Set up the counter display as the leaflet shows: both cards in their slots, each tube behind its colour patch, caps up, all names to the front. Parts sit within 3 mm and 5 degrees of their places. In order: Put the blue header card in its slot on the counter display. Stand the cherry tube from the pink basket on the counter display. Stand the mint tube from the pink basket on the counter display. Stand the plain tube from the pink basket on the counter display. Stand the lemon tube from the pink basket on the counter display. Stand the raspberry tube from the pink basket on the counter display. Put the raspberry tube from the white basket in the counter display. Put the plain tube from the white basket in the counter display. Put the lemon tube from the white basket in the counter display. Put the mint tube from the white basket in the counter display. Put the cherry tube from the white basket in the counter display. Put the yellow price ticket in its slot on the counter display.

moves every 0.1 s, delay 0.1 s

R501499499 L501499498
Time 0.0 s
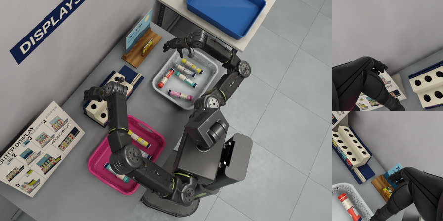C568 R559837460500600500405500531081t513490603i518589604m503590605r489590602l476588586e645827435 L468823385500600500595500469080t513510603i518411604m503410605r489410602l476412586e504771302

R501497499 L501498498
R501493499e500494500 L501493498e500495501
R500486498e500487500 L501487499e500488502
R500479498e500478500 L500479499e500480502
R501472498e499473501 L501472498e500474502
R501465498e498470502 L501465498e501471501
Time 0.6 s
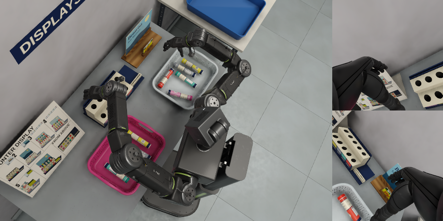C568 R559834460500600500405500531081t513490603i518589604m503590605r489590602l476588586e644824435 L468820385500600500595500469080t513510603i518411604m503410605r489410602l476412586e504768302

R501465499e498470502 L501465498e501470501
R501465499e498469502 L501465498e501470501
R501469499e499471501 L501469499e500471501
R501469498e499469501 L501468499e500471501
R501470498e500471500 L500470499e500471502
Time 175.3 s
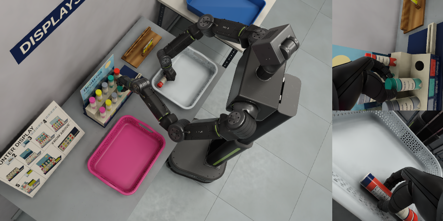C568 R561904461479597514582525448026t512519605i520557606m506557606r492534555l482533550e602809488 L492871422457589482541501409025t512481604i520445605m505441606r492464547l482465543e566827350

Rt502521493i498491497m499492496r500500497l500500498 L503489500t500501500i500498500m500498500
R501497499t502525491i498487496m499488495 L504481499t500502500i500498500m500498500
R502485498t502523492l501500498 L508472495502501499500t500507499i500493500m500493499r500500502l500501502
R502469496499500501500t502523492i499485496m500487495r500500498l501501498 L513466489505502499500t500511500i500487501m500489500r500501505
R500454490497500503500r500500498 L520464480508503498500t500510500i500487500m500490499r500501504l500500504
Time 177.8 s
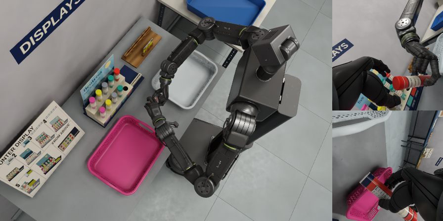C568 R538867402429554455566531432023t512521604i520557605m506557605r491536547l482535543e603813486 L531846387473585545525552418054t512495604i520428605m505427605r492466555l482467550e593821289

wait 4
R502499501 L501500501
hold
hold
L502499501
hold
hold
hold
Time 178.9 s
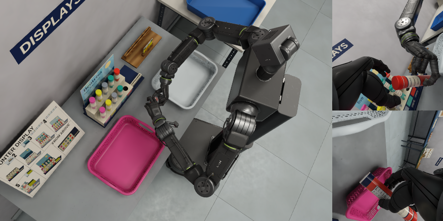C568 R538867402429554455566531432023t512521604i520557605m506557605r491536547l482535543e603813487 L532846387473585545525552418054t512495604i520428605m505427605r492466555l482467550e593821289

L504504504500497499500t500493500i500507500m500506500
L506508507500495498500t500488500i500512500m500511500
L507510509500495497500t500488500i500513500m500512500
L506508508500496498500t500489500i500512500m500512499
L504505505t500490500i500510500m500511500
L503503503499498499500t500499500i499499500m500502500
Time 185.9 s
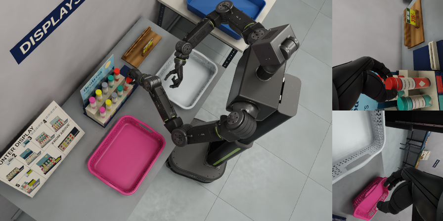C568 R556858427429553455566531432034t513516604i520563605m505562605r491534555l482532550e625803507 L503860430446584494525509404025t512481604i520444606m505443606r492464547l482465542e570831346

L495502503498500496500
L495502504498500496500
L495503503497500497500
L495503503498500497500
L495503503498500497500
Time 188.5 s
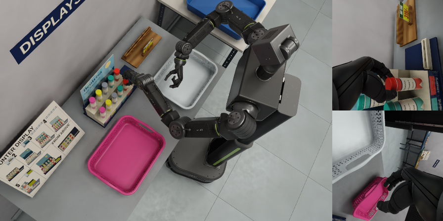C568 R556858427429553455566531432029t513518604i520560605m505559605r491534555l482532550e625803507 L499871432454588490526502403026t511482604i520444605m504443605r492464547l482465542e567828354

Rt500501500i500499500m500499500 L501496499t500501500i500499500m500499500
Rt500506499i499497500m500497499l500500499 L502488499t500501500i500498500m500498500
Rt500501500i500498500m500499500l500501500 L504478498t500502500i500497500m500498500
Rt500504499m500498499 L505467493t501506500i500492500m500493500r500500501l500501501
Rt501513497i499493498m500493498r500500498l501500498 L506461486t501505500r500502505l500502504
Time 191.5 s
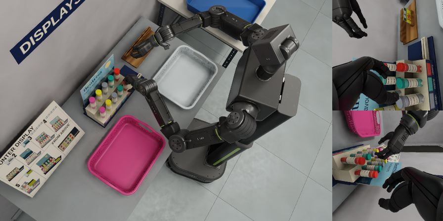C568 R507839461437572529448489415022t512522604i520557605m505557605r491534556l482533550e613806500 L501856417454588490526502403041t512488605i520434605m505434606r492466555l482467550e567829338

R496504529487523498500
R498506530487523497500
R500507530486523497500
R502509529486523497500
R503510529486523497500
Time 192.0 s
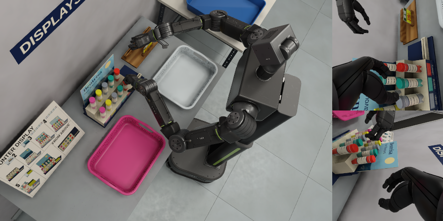C568 R506842473449580532425478438022t512522604i520557605m505557605r491534556l482533550e616811498 L501856417454588490525502403041t512488605i520434605m505434606r492466555l482467550e567829338

R505512529487523497500
R506513529487523498500
R508515528487524498500
R510517528487523498500
R512519527487523497500
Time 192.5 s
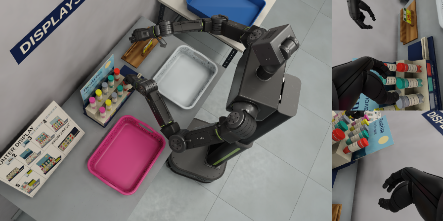C568 R509848484463588530409473468022t512522604i520557605m505557605r491534556l482533550e619816495 L501856417454588490526502403041t512488605i520434605m505434606r492466555l482467550e567829338

R514520527487523497500
R515521526487524497500
R517523525487524498500
R519525524487524498500
R520527524487523498500
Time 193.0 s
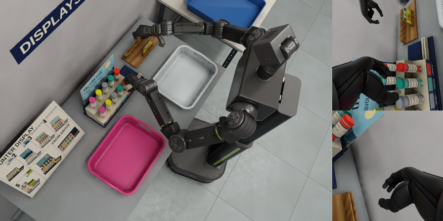C568 R514856495475594523404473502022t512522604i520557605m505557605r491534556l482533550e623822492 L501856417454588490526502403041t512488605i520434605m505434606r492466555l482467550e567829338

R522529522488523497500
R524530521488523497500
R525532519488523497500
R526533518489523497500
R525534516490521498500
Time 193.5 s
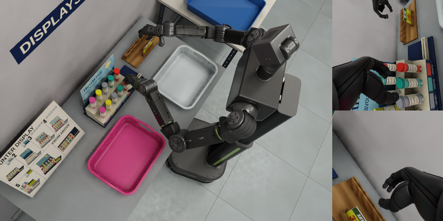C568 R523868503484598513409480535022t512522604i520557605m505557605r491534556l482533550e627827489 L501856417454588490526502403041t512488605i520434605m505434606r492466555l482467550e567829338

R523534513492519498500
R518533509494514498500
R513530505496510498500
R508521502
hold
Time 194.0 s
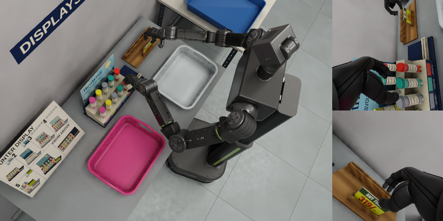C568 R530881507489599507416487553022t512522604i520557605m505557605r491534556l482533550e629831485 L502856417454588490526502403041t512488605i520434605m505434606r492466555l482467550e567829338

hold
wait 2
R500500499
R500502499
R500504499500500501500
R500505499
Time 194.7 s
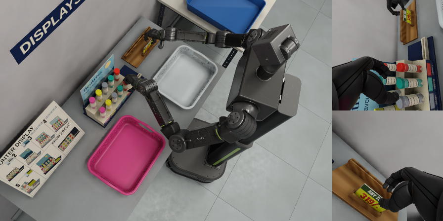C568 R530883507489599507417487554022t512522604i520557605m505557605r491534556l482533550e629831484 L502856417454588490526502403041t512488605i520434605m505434606r492466555l482467550e567829338

R499506499
R499506499
R499506499501499501500
R500506500
R500507500
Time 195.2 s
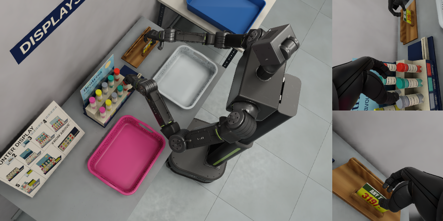C568 R529885507488599507417486554022t512522604i520557605m505557605r491534556l482533550e628832483 L501856417454588490526502403041t512488605i520434605m505434606r492466555l482467550e567829338

R500507500500500500500
R500507500
R500507500
R500506499
R500506499
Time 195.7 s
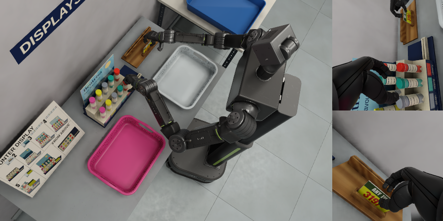C568 R529888507488599507417486553022t512522604i520557605m505557605r491534556l482533550e627832482 L501856417454588490526502403041t512488605i520434605m505434606r492466555l482467550e567829338

R500506499
R500507500
R500507500
hold
hold
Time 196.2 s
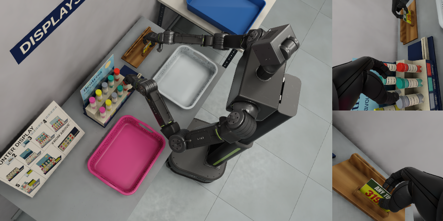C568 R529891507488599507417486553022t512522604i520557605m505557605r491534556l482533550e626832481 L502856417454588490526502403041t512488605i520434605m505434606r492466555l482467550e567829338

hold
hold
Rt500502500i500498500m500498500
Rt500504500i500495500m500496500
Rm500496500
Rt500503500i500495500m500496500
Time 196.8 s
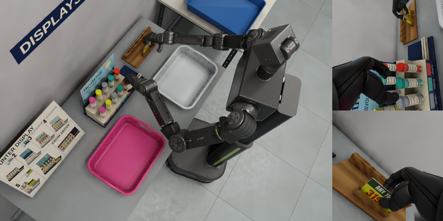C568 R529892507488599507417486553017t512525604i520554605m505554605r491534556l482533550e626832481 L502856417454588490526502403041t512488605i520434605m505434606r492466555l482467550e567829338

Rt500503500i500495500m500496500
Rt500503500i500495500m500496500
Rt500503500i500495500m500496500
Rt500503500i499495500m500496500
Rt500503500i499495500m500496500
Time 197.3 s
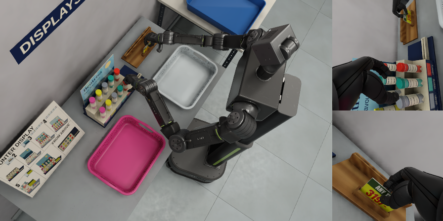C568 R529892507488599507417486553004t513530604i520546606m505547605r491534556l482533550e626832481 L501856417454588490526502403041t512488605i520434605m505434606r492466555l482467550e567829338

Rt500503500m500495500
Rt500504500m500496500
Rt500501500i500498499m500500499
Rt501505498i499496498m500499498r500500498l500500499
Rl500500498
R501498499t500506498i499496499m500498500r500500497
R501490499l501500498
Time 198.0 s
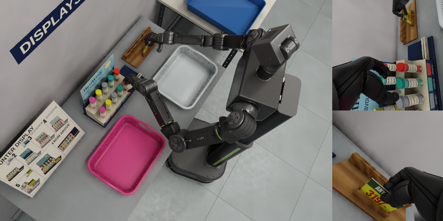C568 R529892507488599507417486553000t513532604i520543605m505544604r492534554l482533549e626832481 L501856417454588490526502403041t512488605i520434605m505434606r492466555l482467550e567829338

R501481499r500500498l501500498e503495509
R501468500r500500498
R500458497
R497454486
R493456471499500501500r500501499l500501499
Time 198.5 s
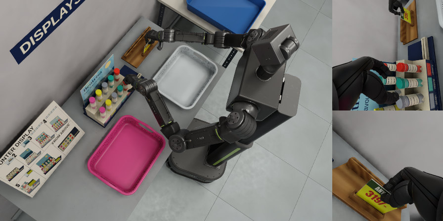C568 R529882507488599508417486554000t512532604i520542606m505544605r492534551l482533546e628830485 L501856417454588490526502403041t512488605i520434605m505434606r492466555l482467550e567829338

R488467454498500501500
R484478441497500502500
R481488433497500502500
R480494430497500502500
R480497429497500502500
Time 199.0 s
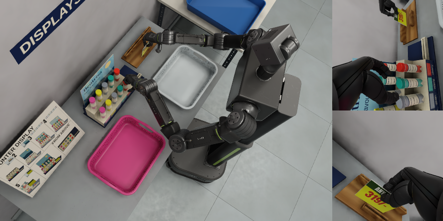C568 R523872488486599505417486554000t512532604i520542606m505544605r492535550l482534545e624834477 L501856417454588490526502403041t512488605i520434605m505434606r492466555l482467550e567829338

R480499429497500502500e477508464
R481502430497500502500e477505466
R481505434497500503500e476500473
R484511442497500502500e479498476
R487518453e483499478
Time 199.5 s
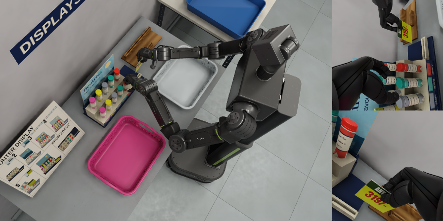C568 R516873462484599501418486555000t512532604i520542606m505544605r492535550l482534545e616836465 L501856417454588490526502403041t512488605i520434605m505434606r492466555l482467550e567829338

R492523468498499501500e488500481
R496525481
R499519491t502506499m500497499r500501499
R501511496
hold
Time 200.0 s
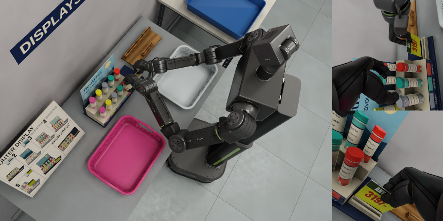C568 R513881451483598499417486555000t513532604i520542606m506544605r492535550l482534545e613836459 L501856417454588490526502403041t512488605i520434605m505434606r492466555l482467550e567829338

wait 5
R501499501
hold
hold
R501499501500501500500
R501500501500502499500
R500500501500503498500
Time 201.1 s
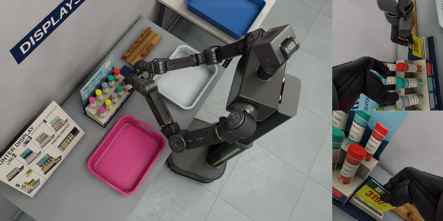C568 R513882451483598499417486555000t513532605i520542606m506543605r492535550l482534545e613836459 L501856417454588490526502403041t512488605i520434605m505434606r492466555l482467550e567829338

R500501500500504498500
R500501500499504498500
R500501500499504498500
R500501501499504498500
R500502501
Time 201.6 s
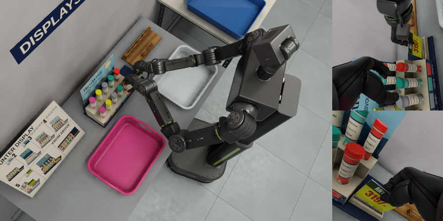C568 R513882451485599499420489559000t513532605i520542606m506543605r492535550l482534545e611835458 L501856417454588490526502403041t512488605i520434605m505434606r492466555l482467550e567829338

R501504501
R501504500
R501504500
hold
R500502500t501507497i500498499m499497498
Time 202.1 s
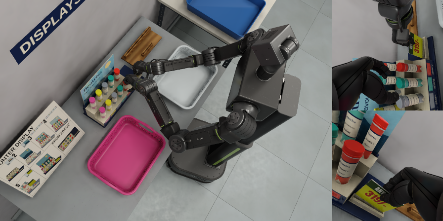C568 R512884452486599499421490560000t513532605i520542606m506543605r492535550l482534545e611835457 L501856417454588490526502403041t512488605i520434605m505434606r492466555l482467550e567829338

R499501501
R499501501
hold
R501501501
R502501502
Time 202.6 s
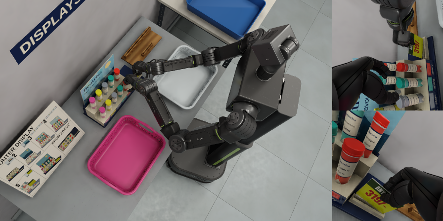C568 R512885452486599499421490560000t513532604i521543606m505543605r492535550l482534545e610835457 L501856417454588490526502403041t512488605i520434605m505434606r492466555l482467550e567829338

R503502502
R504502503
R504501502
R503501502
R503501501
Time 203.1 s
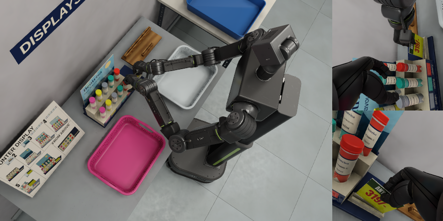C568 R513886453486599499421490560000t513532604i521543606m505543605r492535550l482534545e611835457 L501856417454588490526502403041t512488605i520434605m505434606r492466555l482467550e567829338

R502502501
R501503500501500499500
R500504498503500498500
R499504497505500497500
R499505495505500497500
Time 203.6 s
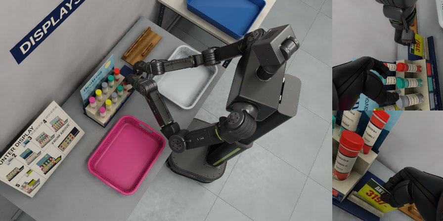C568 R513887453488599501421490560000t513532604i521543606m505543605r492535550l482534545e610835456 L501856417454588490526502403041t512488605i520434605m505434606r492466555l482467550e567829338

R498506495505500496500
R501498501499500501500t500505499i499496499m500498499
hold
hold
hold
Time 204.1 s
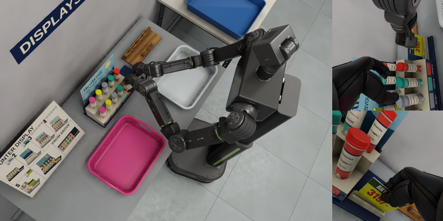C568 R512887453489599502421489560000t513532604i521543606m505544605r492535550l482534545e610835456 L501856417454588490525502403041t512488605i520434605m505434606r492466555l482467550e567829338

hold
hold
R501494500
R501489500
R502484500
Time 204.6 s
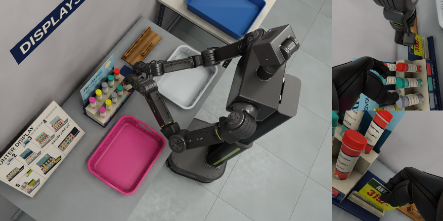C568 R512886453488599502421489560000t513532604i521543606m505544605r492535550l482534545e610835456 L501856417454588490526502403041t512488605i520434605m505434606r492466555l482467550e567829338

R502483500
R501487500
R501492500
hold
hold
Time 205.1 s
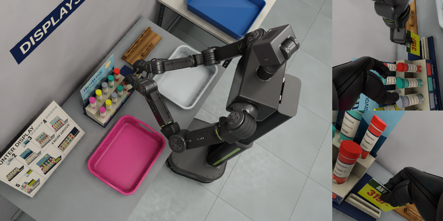C568 R513882453488599502421489560000t513532604i521543606m505544605r492535550l482534545e611835457 L501856417454588490526502403041t512488605i520434605m505434606r492466555l482467550e567829338

hold
hold
R501500499499500500500
R501502498498500500500
R500504497497499500500
R500505497496499500500
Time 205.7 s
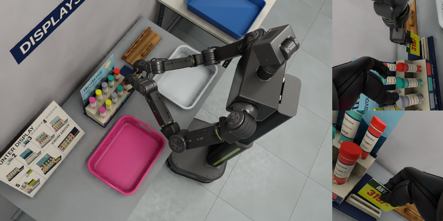C568 R513882453488599500421490560000t513532604i521543606m505544605r492535550l482534545e611835457 L501856417454588490526502403041t512488605i520434605m505434606r492466555l482467550e567829338

R500505496496499501500
R500505496495499501500
R501505497
R501505498t501506498i498496498m500498499
R501505499
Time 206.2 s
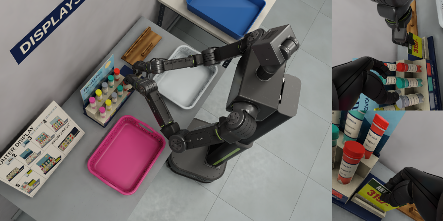C568 R512884451487599495420493560000t513532604i520542606m505544605r492535550l482534545e611835457 L501856417454588490526502403041t512488605i520434605m505434606r492466555l482467550e567829338

R501505500499500500500
R501504500
R500502500
R500502501
hold
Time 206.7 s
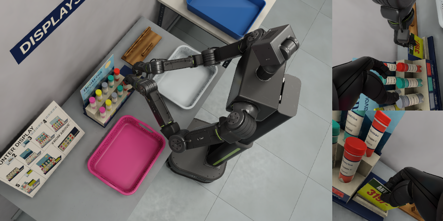C568 R512886451488599494420494560000t513532604i520543605m506544605r492535550l482534545e610835456 L501856417454588490526502403041t512488605i520434605m505434606r492466555l482467550e567829338

R500501501
R500501501
R500501501
R502501502
R503501502
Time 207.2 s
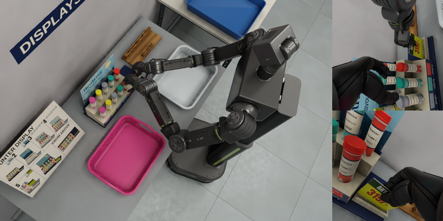C568 R512887452488599494420494560000t513532604i520543605m506544605r492535550l482534545e610835456 L501856417454588490526502403041t512488605i520434605m505434606r492466555l482467550e567829338

R504501503
R504501502
R503501502
R502502501
R502502501
